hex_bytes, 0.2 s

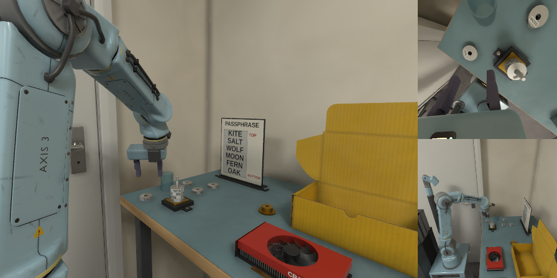R -151 177 611, -2 95 30, 100 0 9, 51. Base. Camera 1125, 0 12 99, 100 -1 0

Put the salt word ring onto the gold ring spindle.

83971193680D80A7B9495800800800
